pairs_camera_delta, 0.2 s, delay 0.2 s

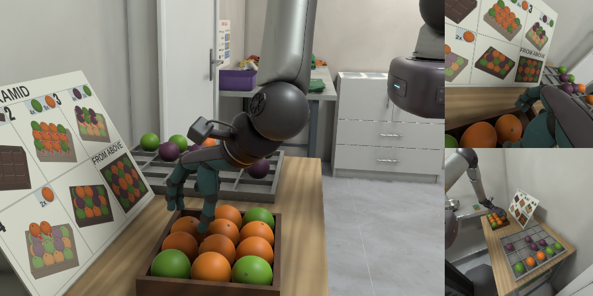R -52 104 730, -23 93 28, -61 -36 71, 60, tips 15 9 125, 24 84 125, 6 85 126, -10 41 66, -21 39 59. Base. Camera 1205, 1 -96 -27

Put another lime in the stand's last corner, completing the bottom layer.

position x=+31 y=-55 z=+82 rotation rx=+0.0 ry=+0.5 rz=-2.0 grip=+5 thumb thumb_x=+0 thumb_y=-3 thumb_z=+0 index index_x=+0 index_y=+2 index_z=+0 middle middle_x=+0 middle_y=+2 middle_z=+0 ring ring_x=+0 ring_y=+0 ring_z=+0 little little_x=+0 little_y=+0 little_z=+0 | base forward=+0 left=+0 turn_left=+0.0
